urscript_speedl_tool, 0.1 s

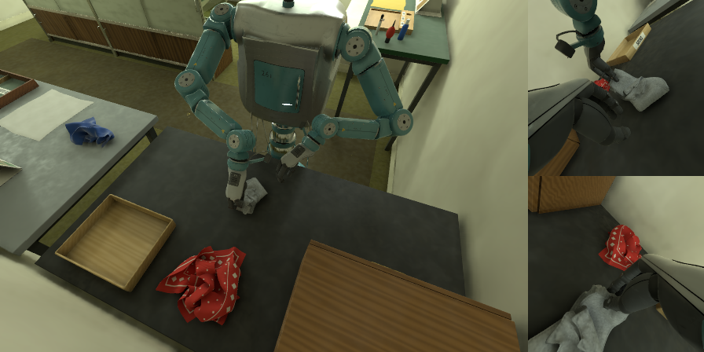R -85 703 412, 3 100 2, -33 3 -94, 4, tips 15 35 126, 22 54 126, 4 54 127. L 76 689 516, -16 98 -13, 77 21 60, 26, tips 15 -26 124, 21 -67 125, 4 -67 125. Base. Camera 781, 0 80 60, 100 0 0

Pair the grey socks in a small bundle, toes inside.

speedl(in_tool([0.002, -0.112, -0.035, -0.48, -0.12, 0.36]), a=5) # right
rq_move(255) # right
set_thumb([0.000, 0.000, 0.000]) # right
set_index([0.000, 0.000, 0.000]) # right
set_middle([0.000, 0.000, 0.000]) # right
speedl(in_tool([-0.156, 0.095, -0.041, -0.10, -0.03, -0.26]), a=5) # left
rq_move(186) # left
set_thumb([0.000, 0.000, 0.000]) # left
set_index([0.000, 0.000, 0.000]) # left
set_middle([0.000, 0.000, 0.000]) # left
set_base([0.000, 0.000, 0.00])
